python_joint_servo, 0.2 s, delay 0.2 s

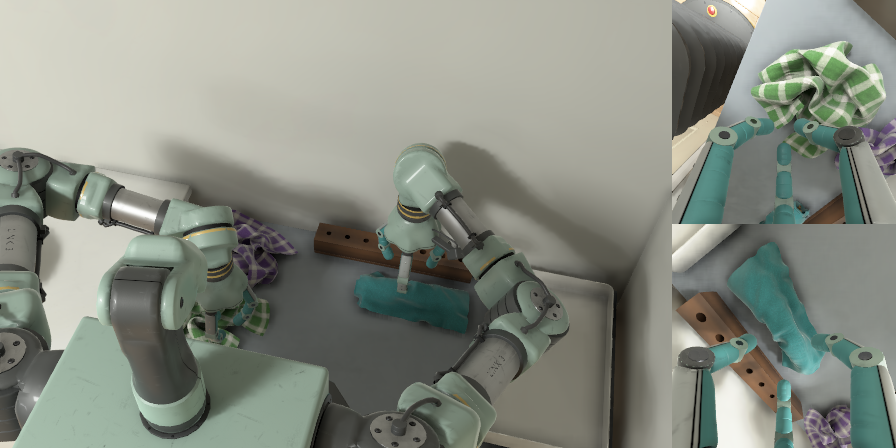R joints 65 26 -61 83 111 -129 -25, 560 -164 88, -1 1 -100, -50 87 1, 70, tips 0 -43 147, 37 22 147, -37 21 147. L joints 82 33 -101 122 -134 97 122, 386 116 68, 0 0 -100, 49 87 0, 27, tips 0 22 146, 19 -11 146, -19 -11 147. Torso joints 385. Camera -302 -239 1205, 63 15 -76, 24 -97 0
right.servo_j([1.131, 0.451, -1.069, 1.447, 1.944, -2.248, -0.436])
right.gripper.move(0.070)
right.move_thumb(0.000, -0.043, 0.147)
right.move_index(0.037, 0.022, 0.147)
right.move_middle(-0.037, 0.021, 0.147)
left.servo_j([1.425, 0.576, -1.760, 2.136, -2.337, 1.692, 2.133])
left.gripper.move(0.027)
left.move_thumb(0.000, 0.022, 0.146)
left.move_index(0.019, -0.011, 0.146)
left.move_middle(-0.019, -0.011, 0.147)
torso.move(0.385)

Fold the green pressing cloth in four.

right.servo_j([1.147, 0.456, -1.110, 1.495, 1.970, -2.235, -0.287])
right.gripper.move(0.071)
right.move_thumb(0.000, -0.044, 0.147)
right.move_index(0.038, 0.022, 0.147)
right.move_middle(-0.038, 0.021, 0.147)
left.servo_j([1.441, 0.574, -1.784, 2.139, -2.324, 1.666, 2.019])
left.gripper.move(0.028)
left.move_middle(-0.019, -0.011, 0.146)
